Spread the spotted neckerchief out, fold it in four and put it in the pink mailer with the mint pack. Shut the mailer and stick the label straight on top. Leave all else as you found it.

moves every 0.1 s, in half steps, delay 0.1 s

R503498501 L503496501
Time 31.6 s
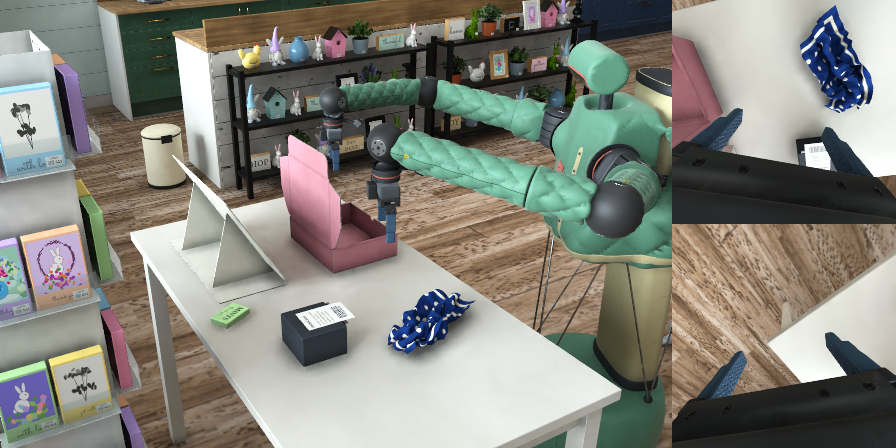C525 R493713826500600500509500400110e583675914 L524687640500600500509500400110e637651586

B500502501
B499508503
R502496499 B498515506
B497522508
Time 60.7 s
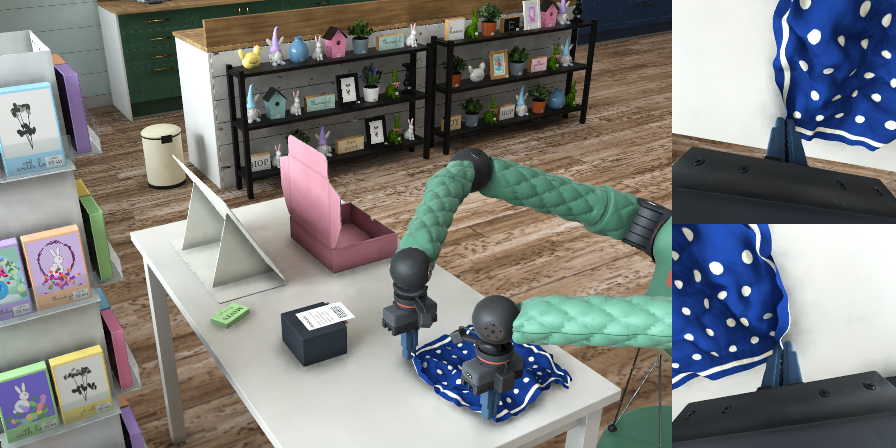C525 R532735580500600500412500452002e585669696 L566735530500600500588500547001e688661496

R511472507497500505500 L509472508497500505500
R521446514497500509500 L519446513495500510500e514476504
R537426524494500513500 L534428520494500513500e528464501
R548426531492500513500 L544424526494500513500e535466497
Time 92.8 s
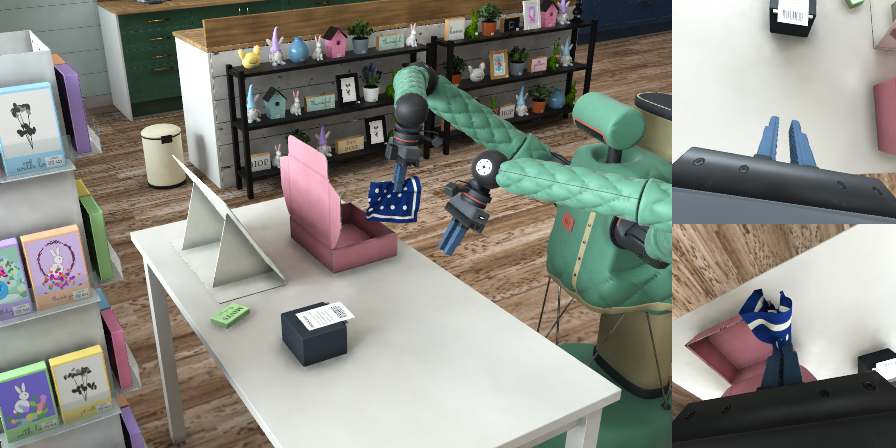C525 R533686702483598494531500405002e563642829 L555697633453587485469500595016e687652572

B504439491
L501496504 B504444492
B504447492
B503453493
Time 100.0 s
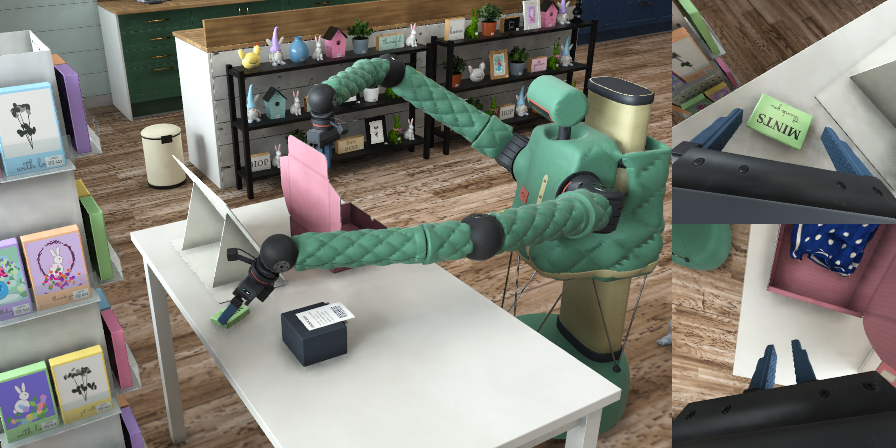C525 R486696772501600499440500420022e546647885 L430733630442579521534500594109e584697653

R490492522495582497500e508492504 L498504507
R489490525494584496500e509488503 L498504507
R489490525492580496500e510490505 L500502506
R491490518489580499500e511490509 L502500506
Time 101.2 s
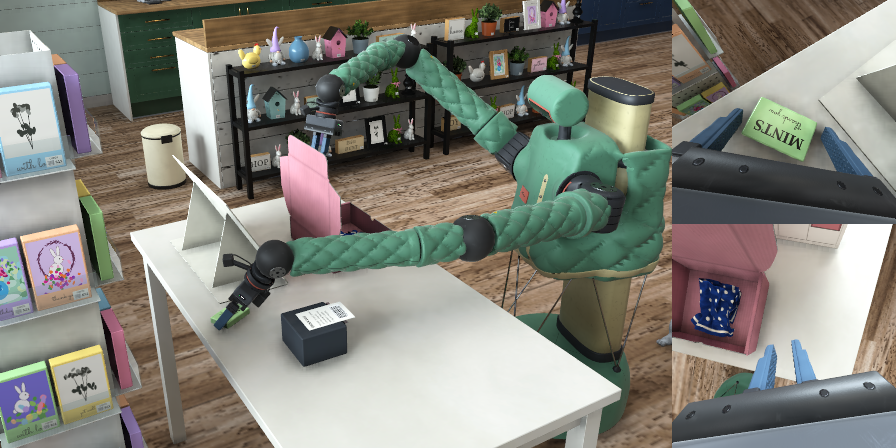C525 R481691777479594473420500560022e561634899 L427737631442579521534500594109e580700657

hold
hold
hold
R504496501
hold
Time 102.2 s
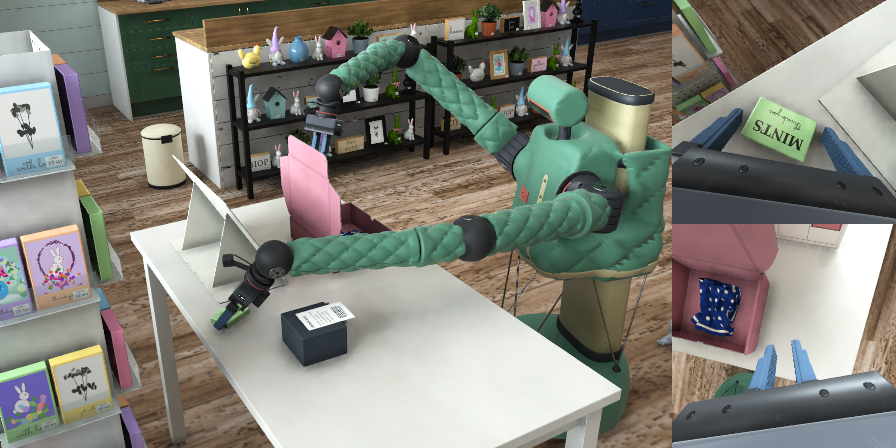C525 R481691777480594473420500559022e561634899 L427737631443579522535500594109e580700657

hold
hold
hold
hold
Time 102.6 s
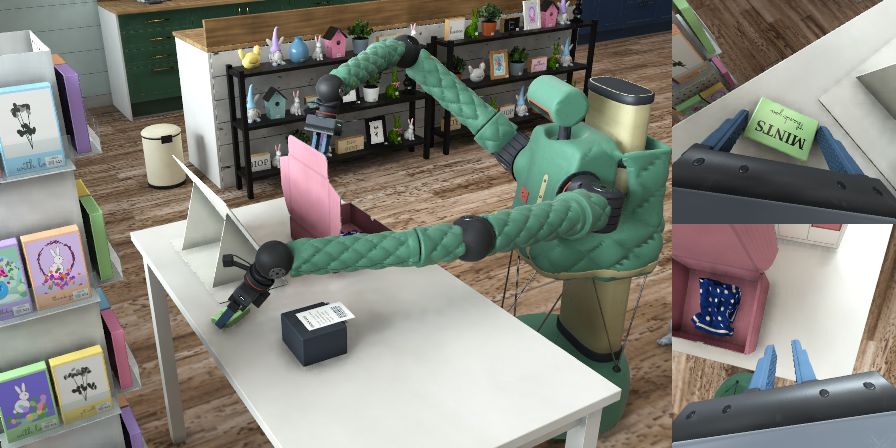C525 R481691777480594473420500559022e561634899 L427737631443579522535500594095e580700657

hold
L505482503
L506456504500498500494
L515440506
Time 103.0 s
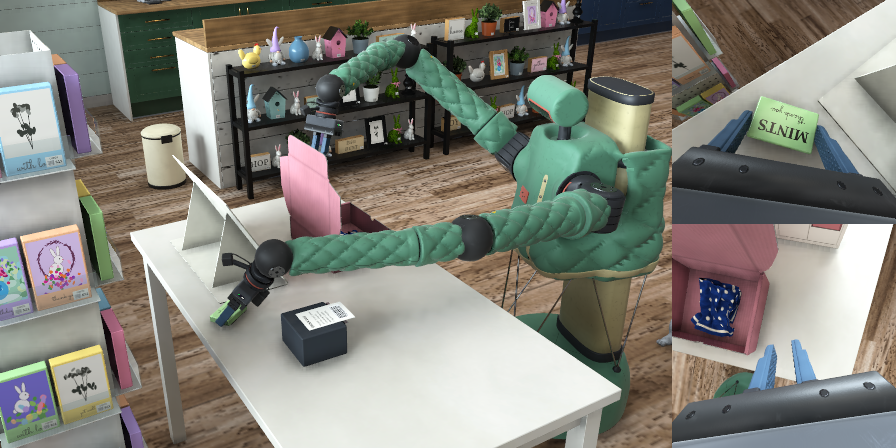C525 R481692777480594473420500559022e561634899 L427735631443579522535500594085e579700658

L530436503498494501500
L544438500499490503500
L559452502501488502500e561458442
L571466504502484499500e569460440
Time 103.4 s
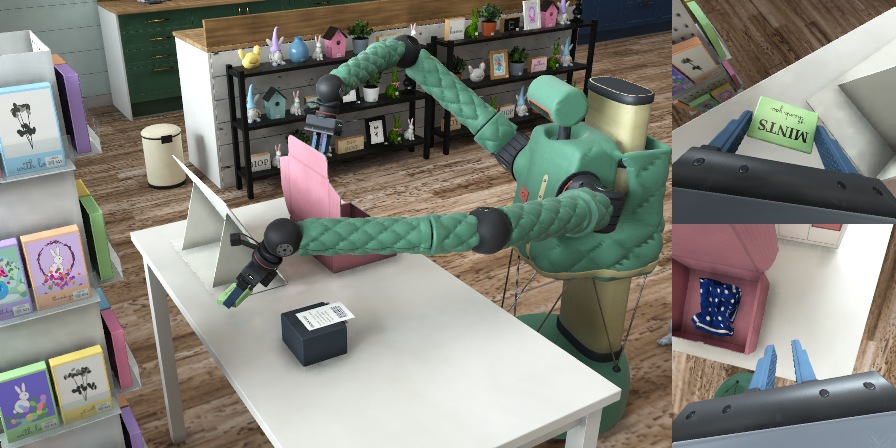C525 R481691777480594473419500559022e561634899 L433723631441579518530501595085e588691650

L582468505500482500500
L597466506500480500500
L609464507501476497500
L617462510501474497500
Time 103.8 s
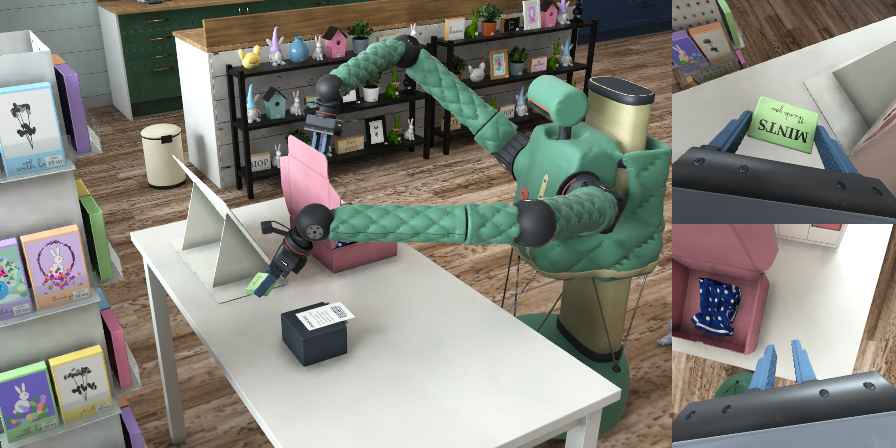C525 R481692777480594473420500559022e561634899 L452717632439578509515500599085e610679633

R501496504 L616466515500474500500e593456461
L615474524499476498500e587458472
L616482534501476497500e582472473
L615486538501476497500e576502467
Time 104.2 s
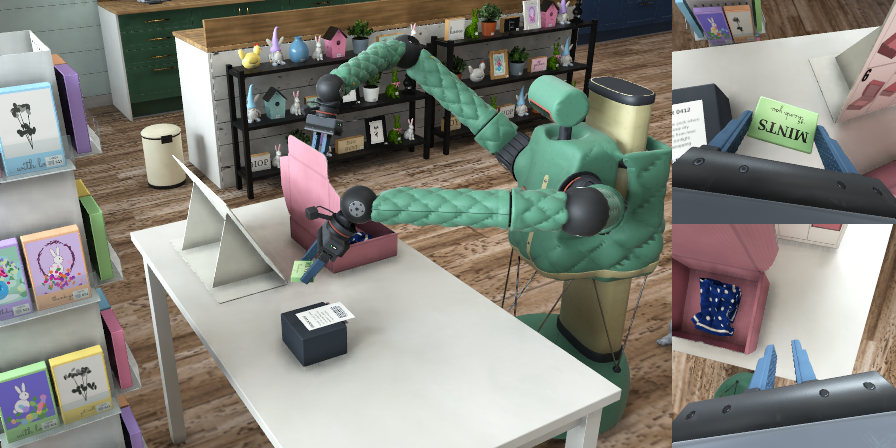C525 R481691777480594473419500559022e561635899 L477711636438578497496500600085e635668623

L613486537499476498500e570510469
L613486537499476498500e566502476
L614486541499474498500
L617486542499474498500e556520478
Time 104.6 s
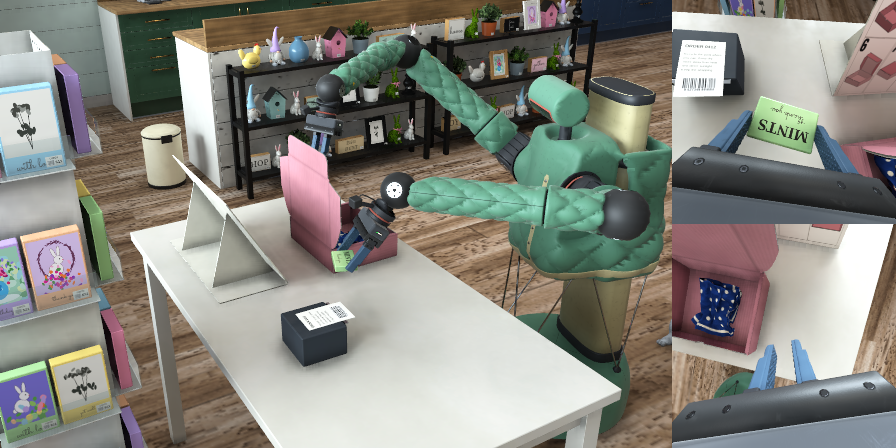C525 R481691777480594473419500559022e561635899 L502708644440578486477500597085e654668616

L610486546499476498500e544522481
L587484566501478497500
L559482590503482495500
L536480610501486496500e459452528
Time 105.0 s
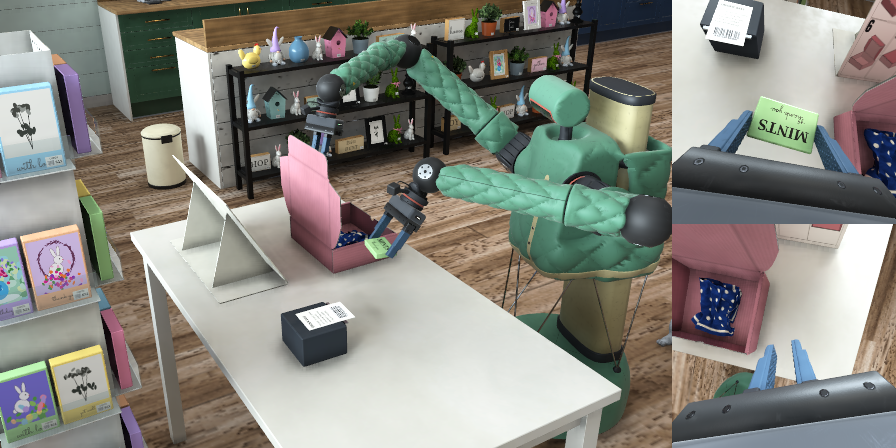C525 R481691777479594473420500559022e561635899 L522706657443579476461499592085e666670613

L519482618501488496500e442442540
L498490616501490496500e423442548
L474502614501494497500e407448556
L452512606501498497500e397456559
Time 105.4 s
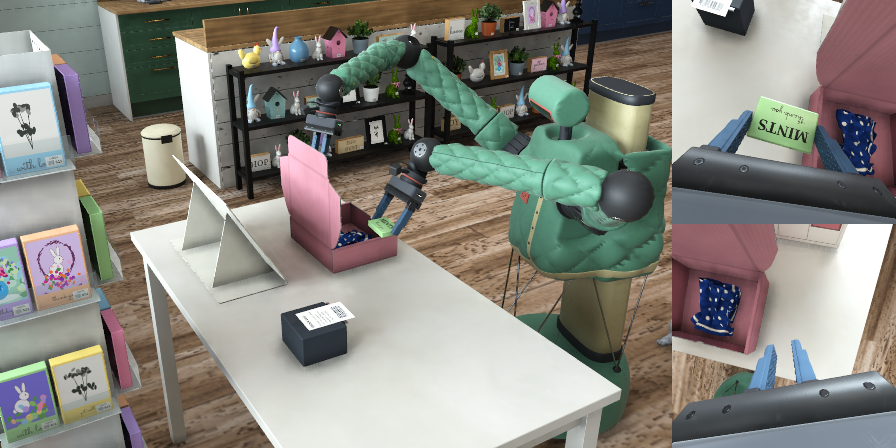C525 R481691777480594473420500559022e561635899 L524704681448580472453500588085e656658620

L440518599e392466562
L434520595e391476567
L434524595e394484568
L437532590e396494568
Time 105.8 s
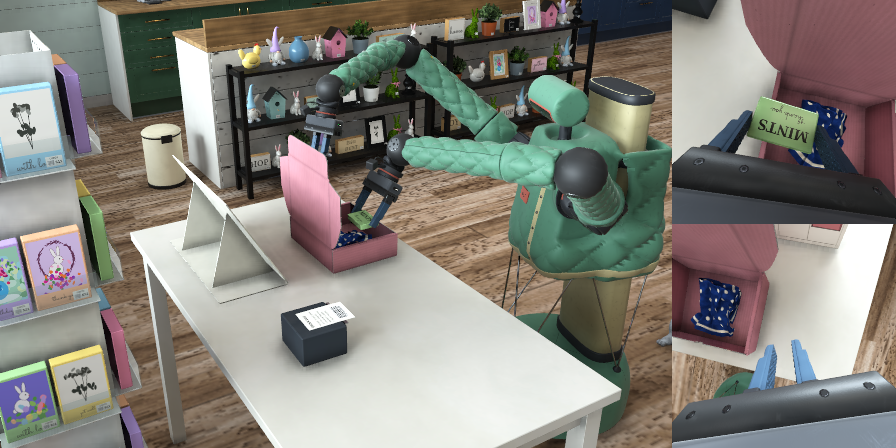C525 R481692777480594473419500559022e561635899 L510709703449581472452500588085e635650633

L441546582e400504566
L448560572e407516557
L459568555e422526544
L476568531e444530527
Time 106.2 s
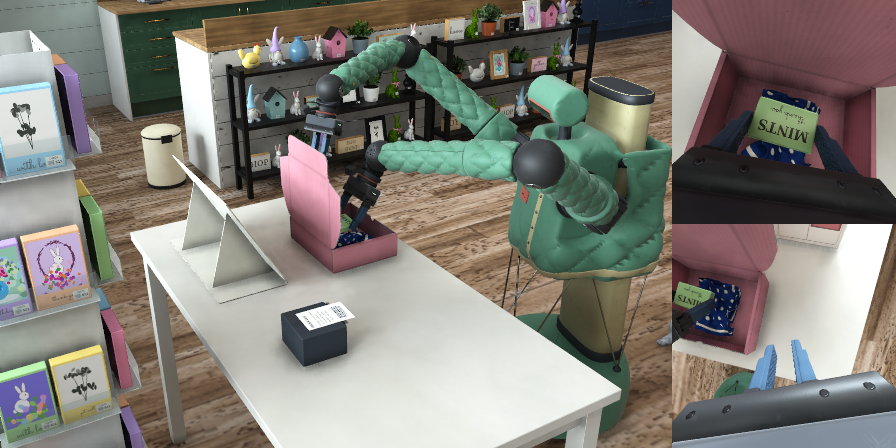C525 R481691777480594473420500559022e561634899 L497721720449581472452501588085e615649647

L493562511
L503546501
L504534499
L502516499
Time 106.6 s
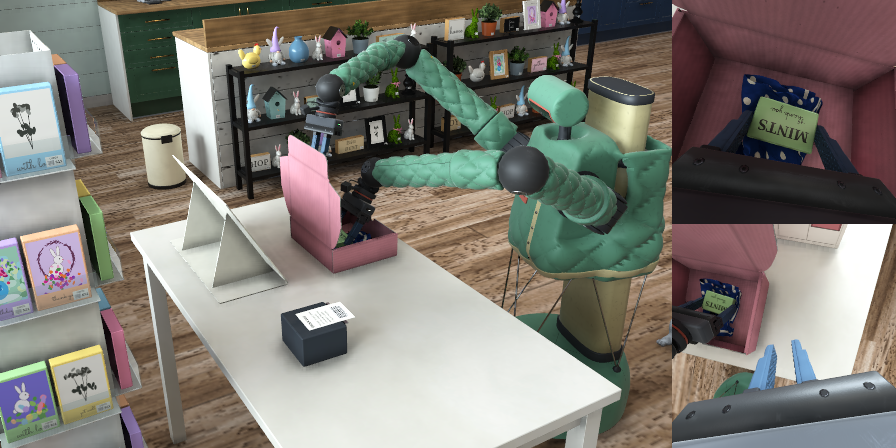C525 R481691777480594473420500559022e561634899 L495733723448581472453500588085e607653650

L502504499
hold
hold
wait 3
R502498499500500500518 L502496499500500500516
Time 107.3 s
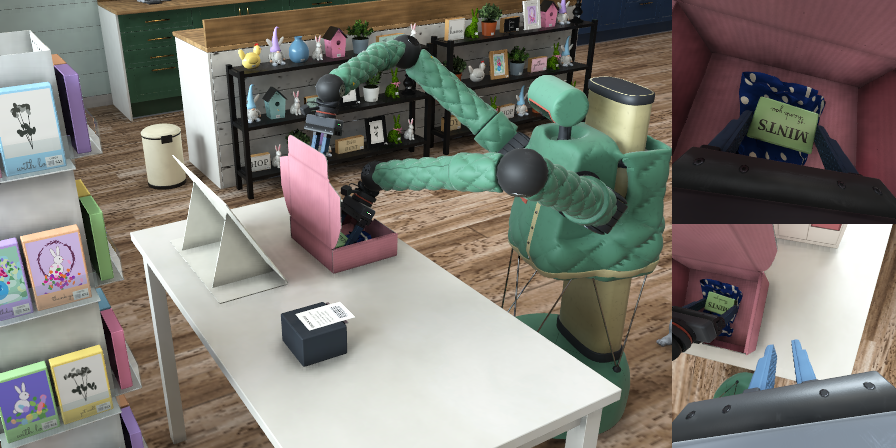C525 R481691777480594473420500559022e561635899 L495735723449581472453500588085e607655649

hold
hold
hold
hold
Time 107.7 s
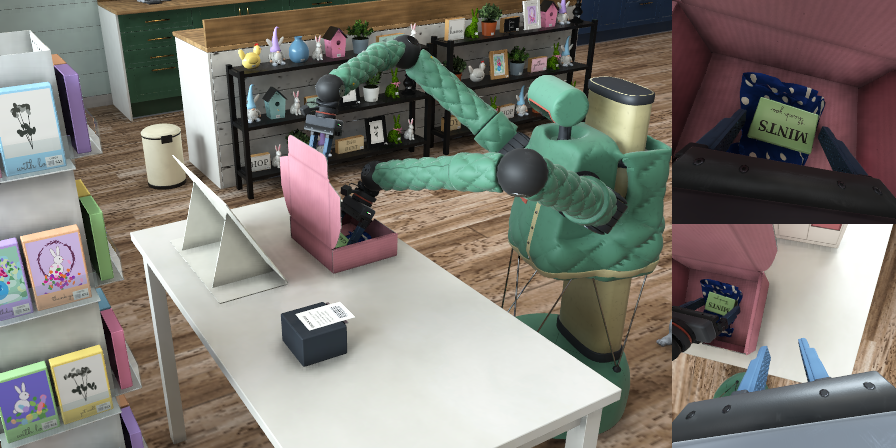C525 R481692777480594473420500559040e561635899 L495735723449581472453500588101e607655649

hold
R501490496499510485500 L505480503
R494480489497526459500 L510448505e504484507
R491474480495534441500 L513420502e518472505
R491472478494538435500 L516400499501504502500e528470497
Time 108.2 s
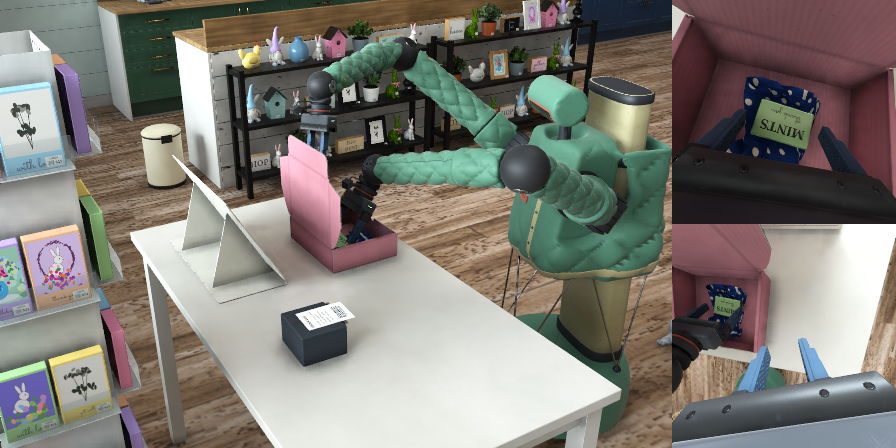C525 R480690776490596473426511566040e558635895 L496730723449581472453500588101e608653650

R491470478494538435500 L524400482500518500500e548486472
R493466479494538437500 L529412455500536500500e568510438
R492468475496538436500 L534422430500550500500e585536413
R491466473495538434500 L535430419500558500500e590554408
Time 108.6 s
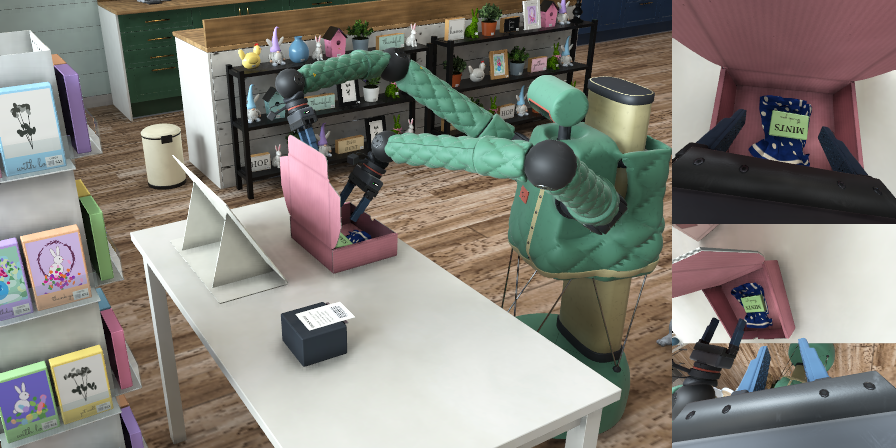C525 R477684772529590466462543582040e549642882 L500710719445581479465500594101e621648643

R488466475495538434500 L535436419500562500500e587564413
R484464478494538437500 L533436422500562500500e575566427
R480464477494538437500 L535434421500562500500e564566439
R472464473494538437500 L538436422500562500500e552562452
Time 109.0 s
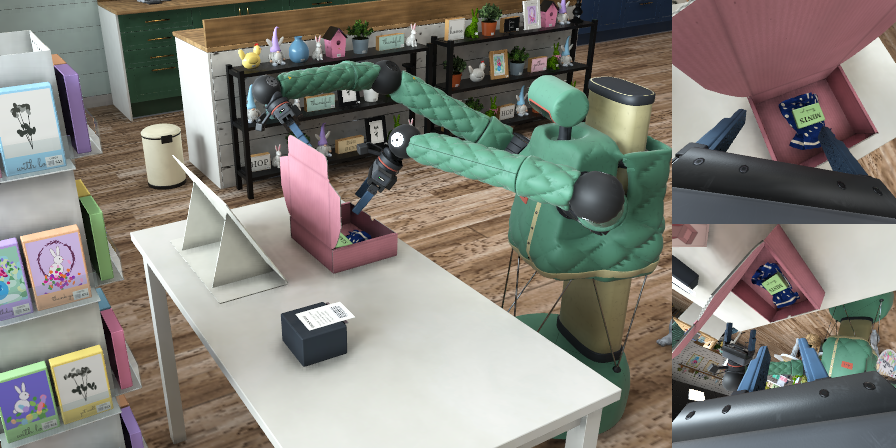C525 R474675765558563449517552584040e542651873 L509694699442581509516500599101e642660624

R464464467494538435500 L529436421500564500500e533554464
R461466464494538435500 L514438420500564500500
R457468466494540435500 L486446425500564500500
R453468467494540435500 L455458433500560500500
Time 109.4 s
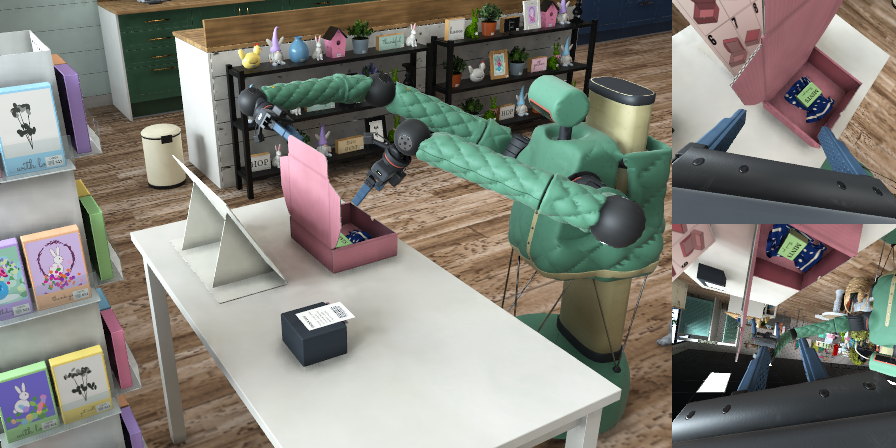C525 R466668757564531430561535571040e536660869 L514681681453581535559500581101e652671615

R459466463494538437500 L440468444498554501500
R469470455494534443500e488526489 L441476454498548501500e409500536
R488476451495526459500 L455492472498534501500
R510486453 L472512499499518503500
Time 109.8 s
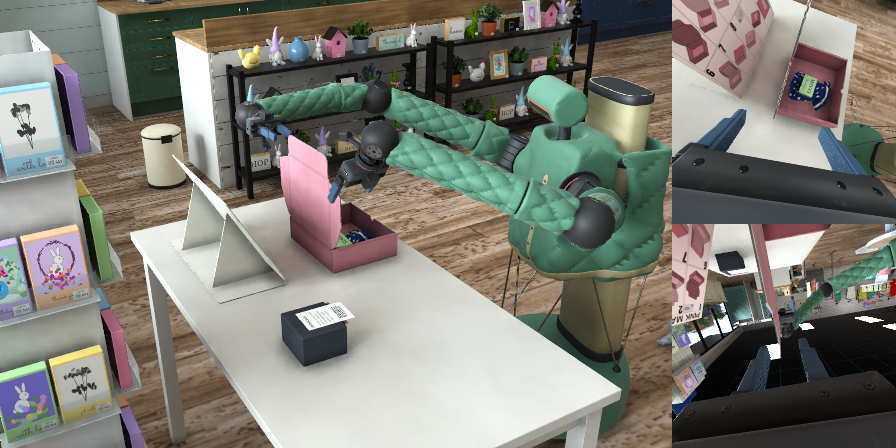C525 R457662747551502414586503551040e533666870 L501675668470581551585499552101e638673620

R519494467499504496500 L485518513
L495510510
R503498501 L500500506
hold
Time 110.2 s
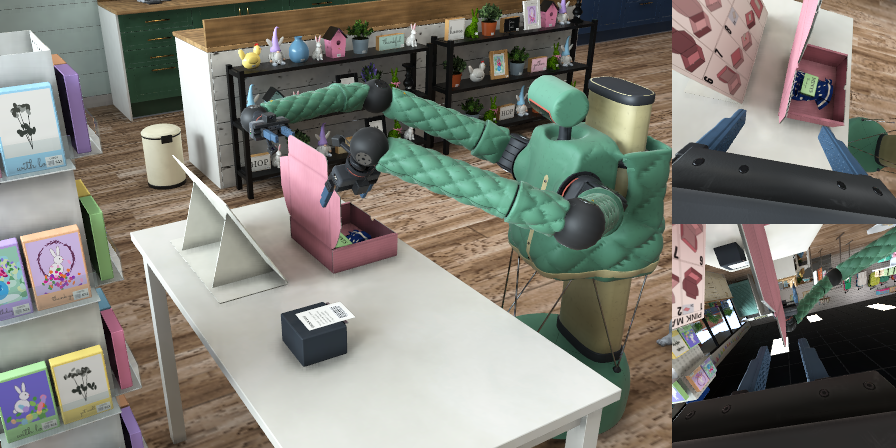C525 R459661741548500412588500548040e533666869 L498679669471581552588500548101e633675621

hold
hold
hold
L501496504
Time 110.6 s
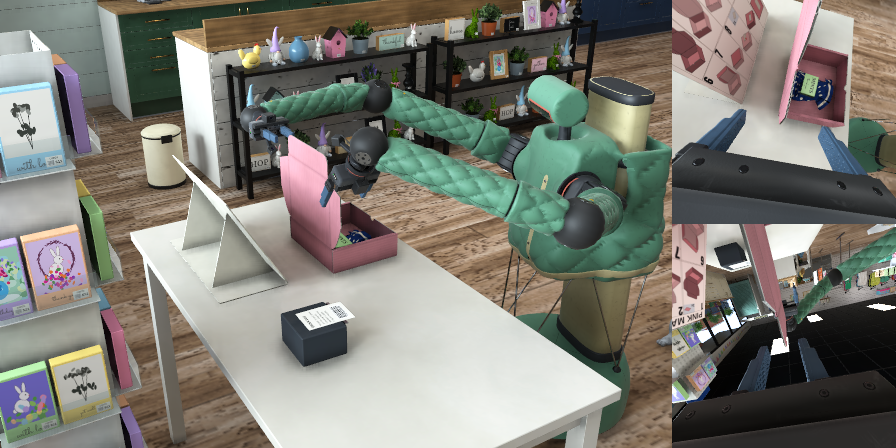C525 R459661741548500412588500548040e533666869 L498679669471581552588500548101e633675621

hold
hold
L501496504
hold
R504496501 L500500506500502500460
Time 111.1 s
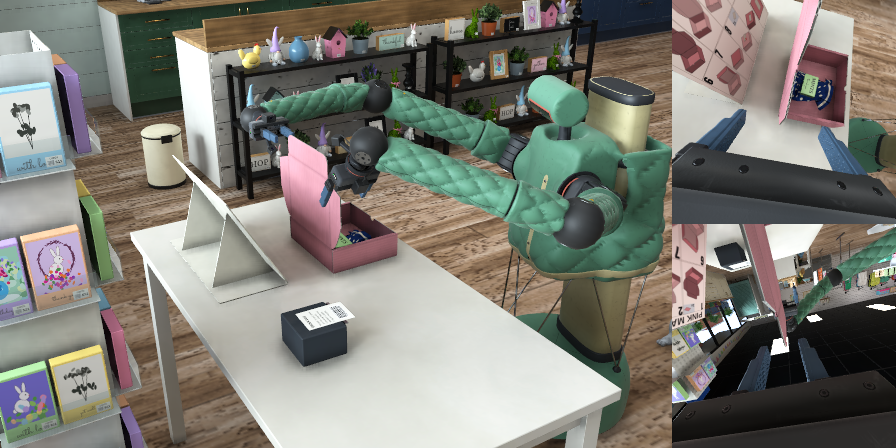C525 R459661741548500412588500548040e533666869 L498679669471581552588500548101e633674622

R513496483 L495520516500502500460
R522496463 L486538530500500500460
R524496458 L485542532500500500460
R522496470 L490534526500500500477
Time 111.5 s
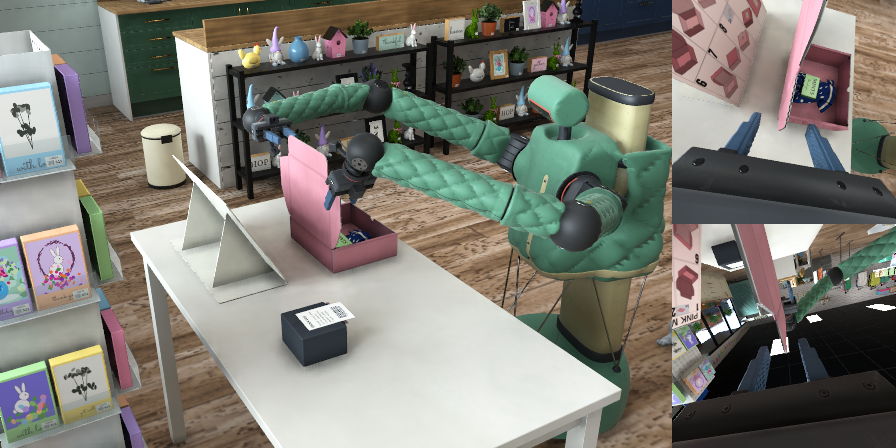C525 R462661737548500412588500548040e533665868 L496683673472581552588500547063e631676622

R513496487 L495516516
R506496498
hold
hold
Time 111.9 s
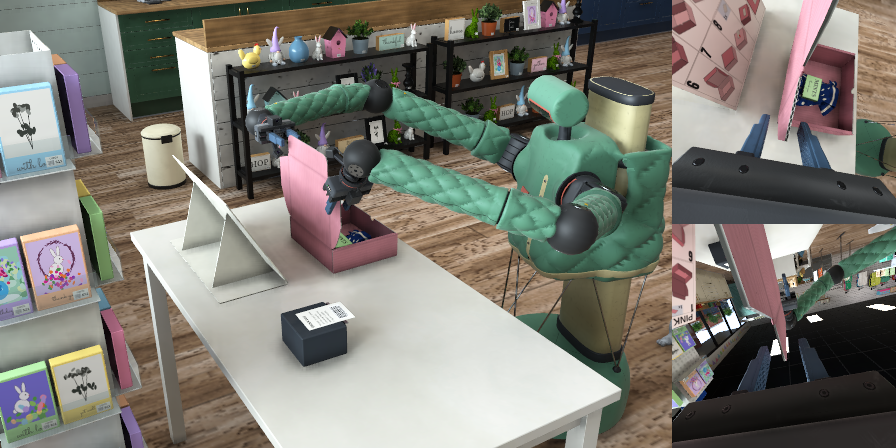C525 R464661733548500412588500548040e533665866 L494688676472581552588500547040e630678622

L503498501
hold
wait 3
R501496504500500500460 L501496502500500500460
hold
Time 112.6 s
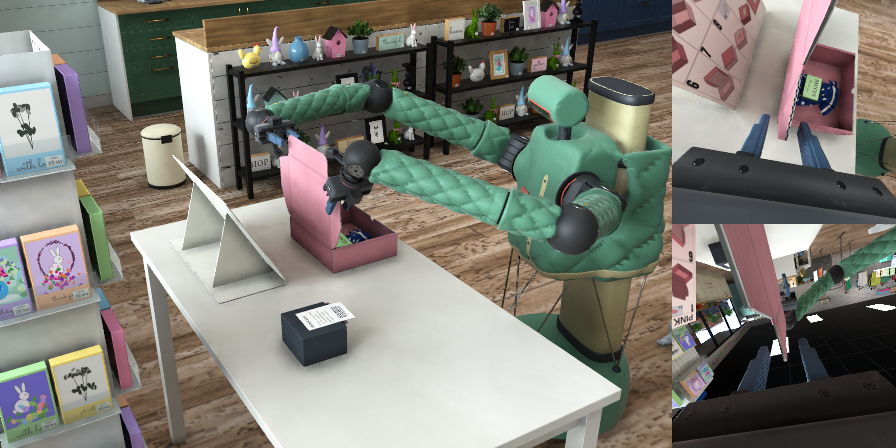C525 R464661733548500412588500548040e533665866 L495689676472581552588500547040e630678622

hold
L503496503
hold
hold
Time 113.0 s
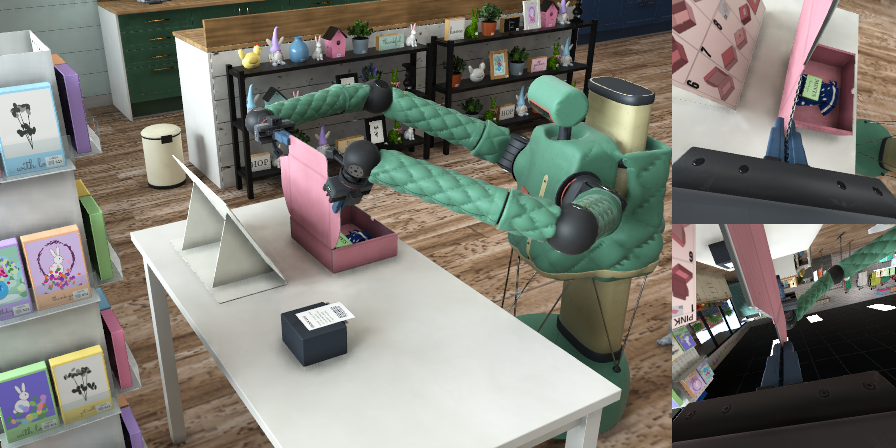C525 R464661733548500412588500548002e533665866 L495689676472581552588500547002e630678622

R503498503499500503500
R508498506492500515500e493510485
R513498508486500528500
R516500510479500540500
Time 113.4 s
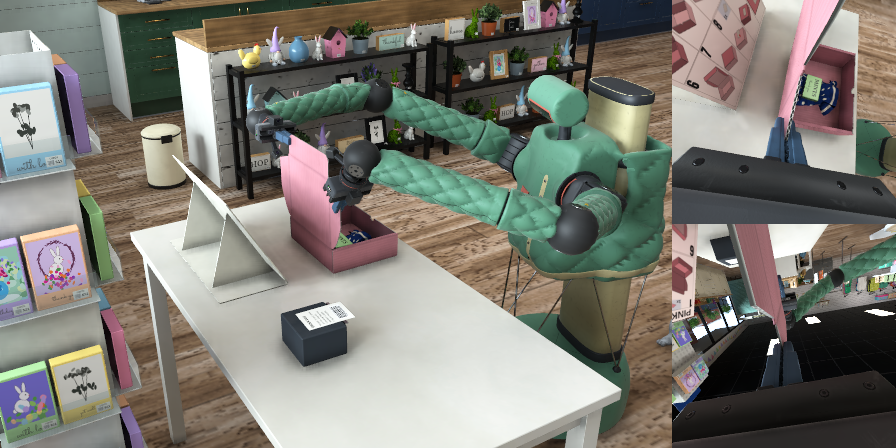C525 R465661733548500412588508547002e534664867 L495689676472581552588500547002e630678622

R521504512472500555500
R523508513463500569500e488536514
R526514515458500579500e487542519
R523520513456500586500e483552518 Le484498509
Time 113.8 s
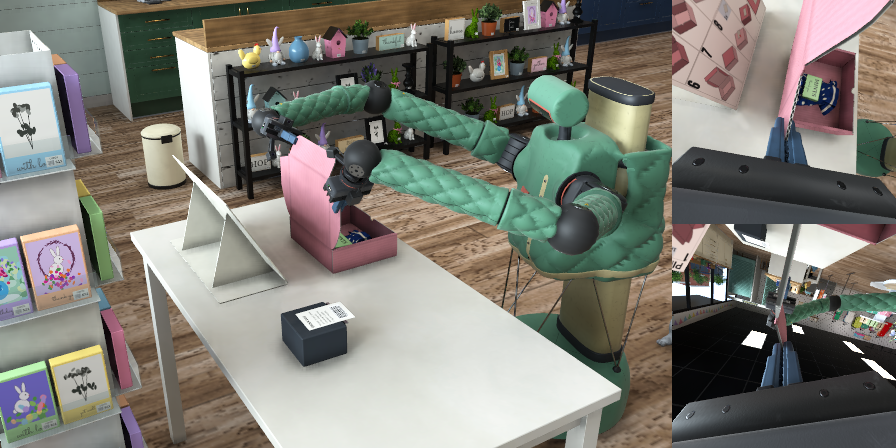C525 R469663735547500412574555539002e533668873 L495689676471581552588501547002e630678622

R521526512453498589500e482558514
R516530510452498591500e482562510
R511532507452500591500e480566504
R506530504453500589500e480568498
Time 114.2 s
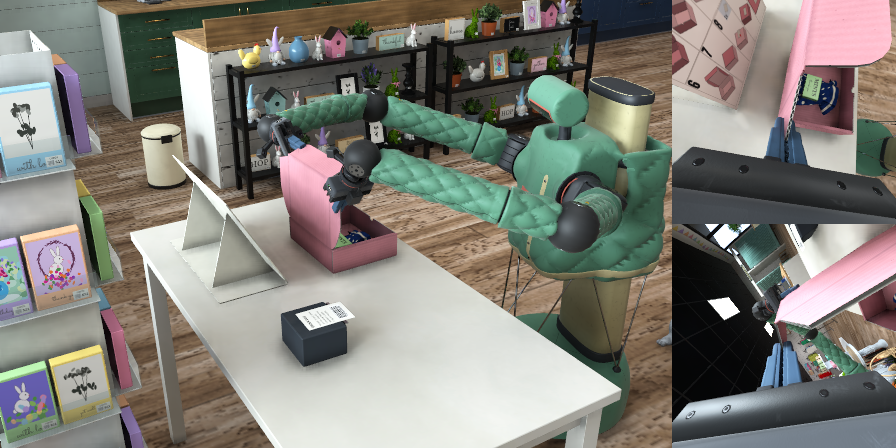C525 R473669737548500412521597511002e531677880 L495688676472581551588501548002e630677622

R501528502456500584500e479564488
R496524499458500579500e482560483
R495520497462500571500e482558476
R492516496467502561500e483550474
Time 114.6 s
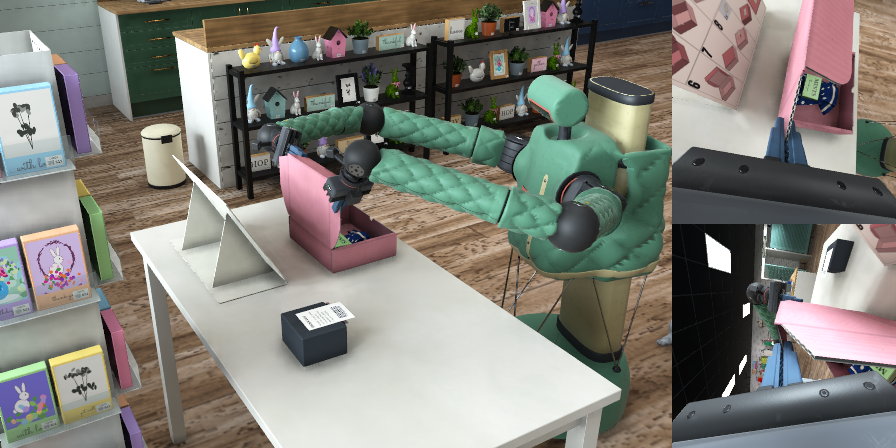C525 R472675737548500412463590480002e528689882 L495688676471581552588501548002e630677622

R492512496472500551500e490540476
R496504499485500530500e493526479
R503498501496502508500
R508488506512500477500 L503496503499500498500
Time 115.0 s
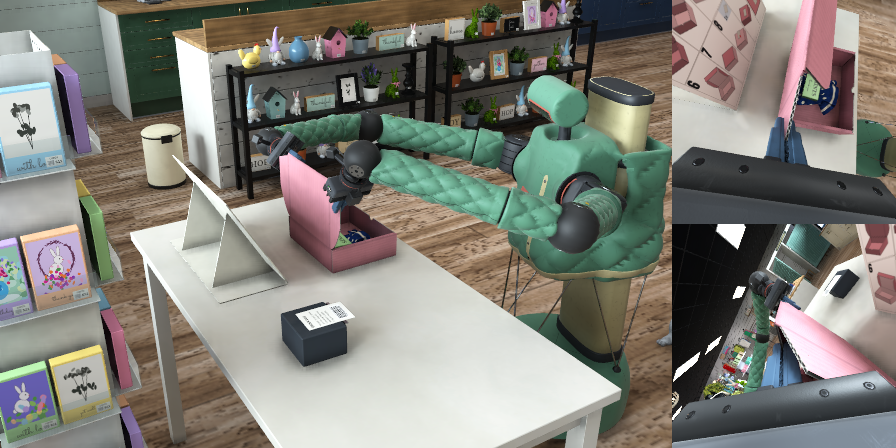C525 R470678736548500412438572467002e526696880 L495689676471581552588501547002e630677622

R513480508526500450500
R513472508535500434500e506462494
R511470507538500429500e507456489
R506480504524500457500
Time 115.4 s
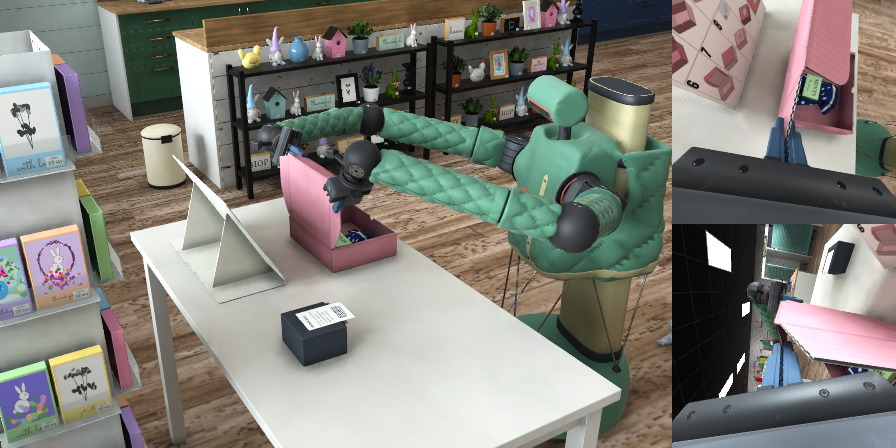C525 R472674737548500412472595485002e528690882 L495688676472581552588500548002e630677622

R503492503
hold
hold
hold
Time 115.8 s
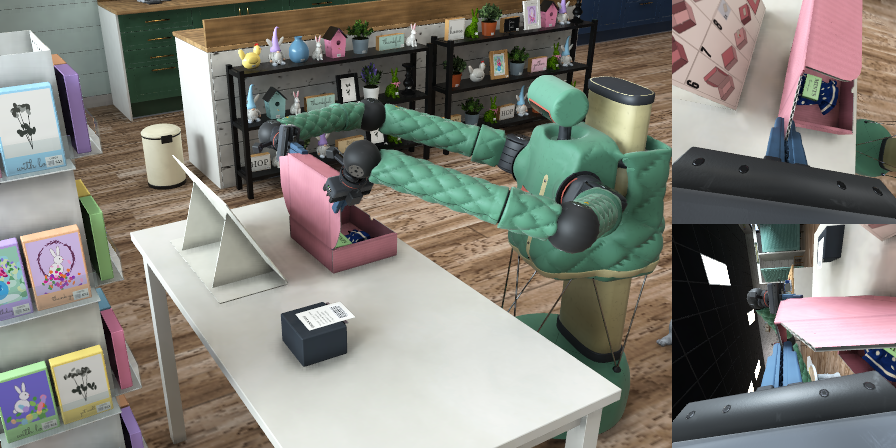C525 R473673737548500412485599492002e529686882 L495689676472581552588500547002e630677622

hold
R503496501500500500500
R501498502500500500534
hold
hold
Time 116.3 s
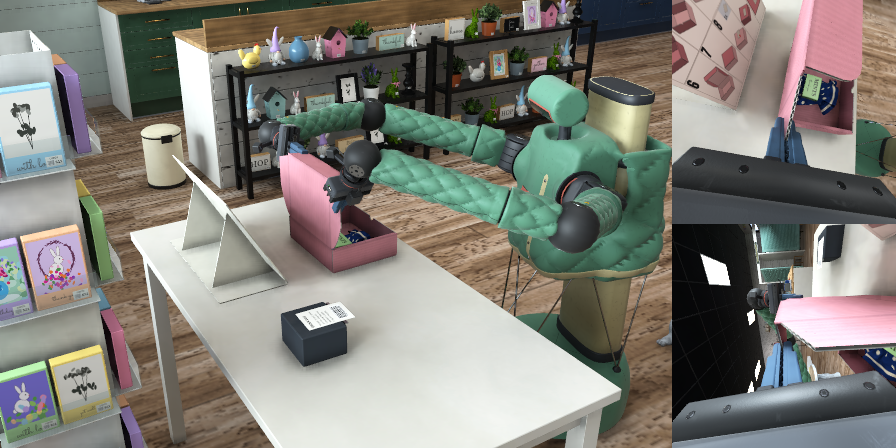C525 R473673737548500412485599492002e529686882 L495689676472581552588500548002e630677622

hold
L501496502
hold
R494496521
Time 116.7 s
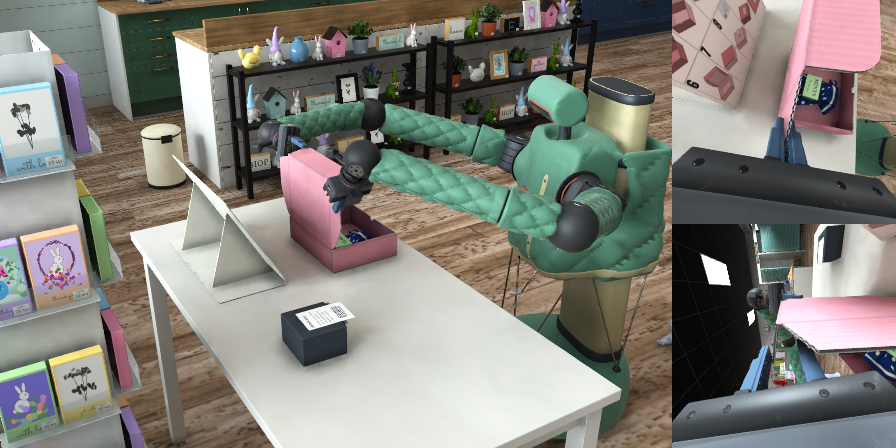C525 R473673737548500412485599492036e529686882 L495689676472581552588500547002e630677622

R478496549
R467498566500496513500
R467498559500486534500
R473496540502476552500e490482430
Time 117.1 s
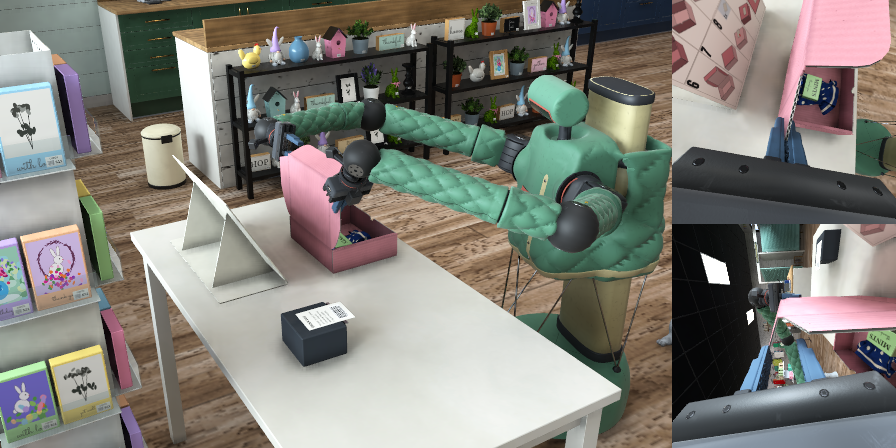C525 R468673746549502413481598492036e529687885 L494689676472581552588500547002e630677622

R482498521504472564500e489472409
R485498513506470570500e493468401
R485498511506470570500e496468403
R481498513505468572500e501466407
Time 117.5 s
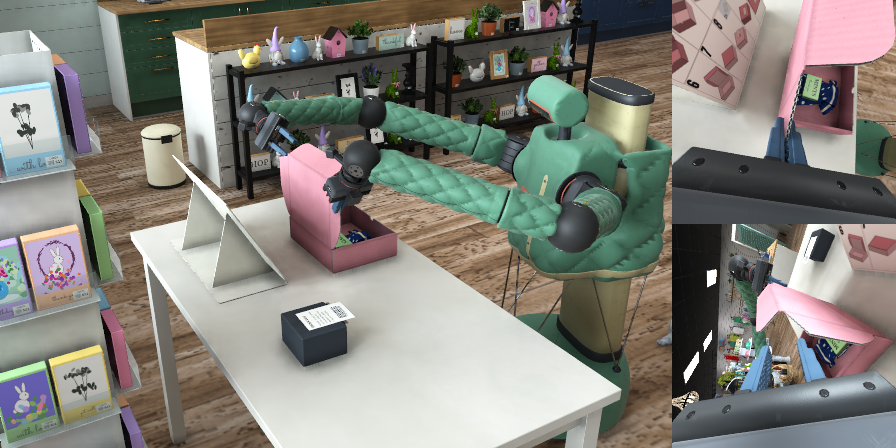C525 R462673752558528424443581486036e529680872 L495689676472581552588500548002e630677622

R479500513505468572500e506464416
R479500513506470572500
R479496513505470572500
R480502509505470568500
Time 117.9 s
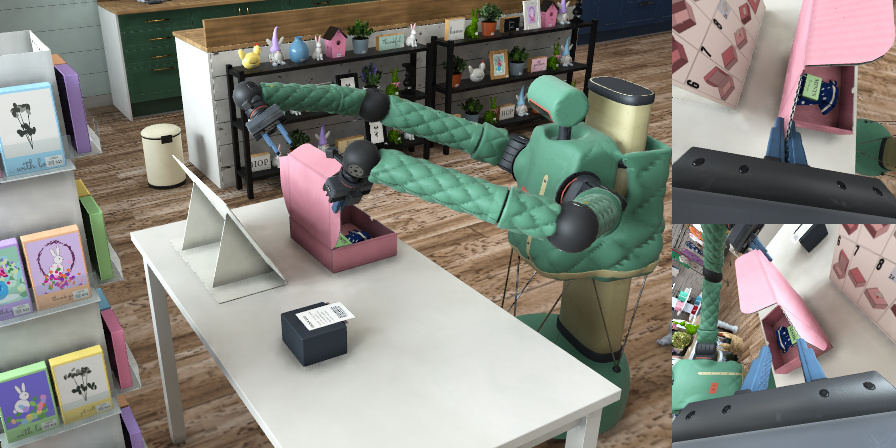C525 R457674754550560438414541471036e531670860 L494689676472581552588500547002e630677622

R481514500504472564500
R493530485503480547500
R508550472503492522500
R518558465e488524483
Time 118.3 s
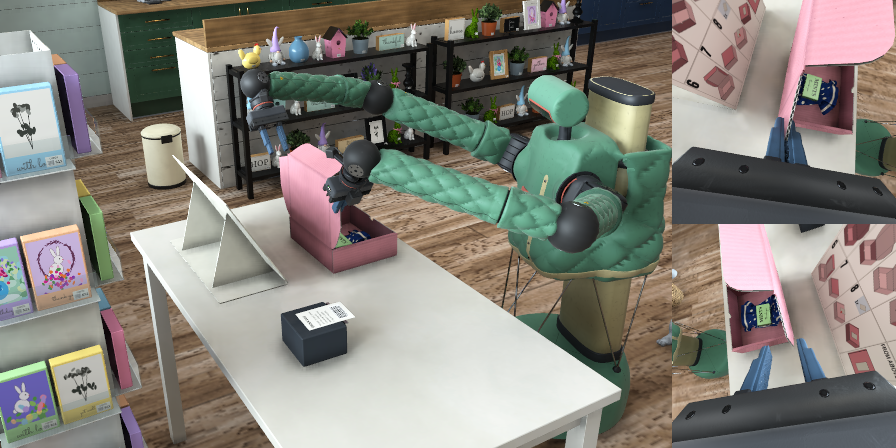C525 R453677753529580448412502453036e533664860 L495689676472581552588500548002e630677622

R519550469500500500500e490524482
R515530481e490522482
R509510495e491518480
hold
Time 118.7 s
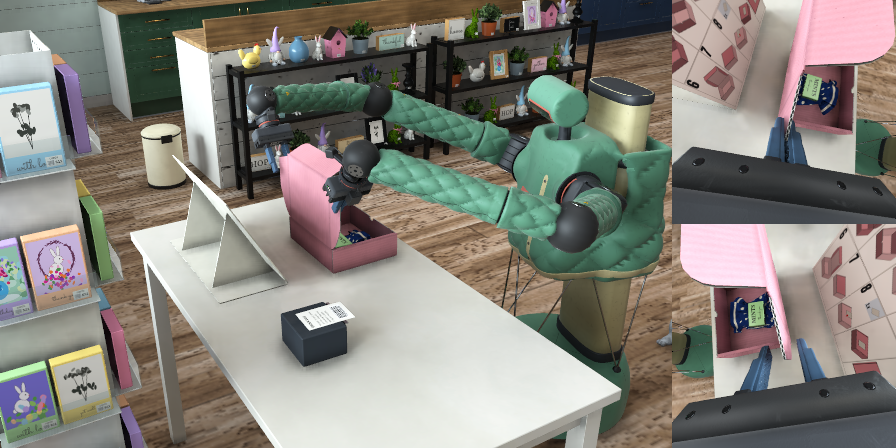C525 R456688747528581449412500452036e532666861 L494689676472581552588500547002e630677622

R503496503
hold
R501498502500500500464
hold
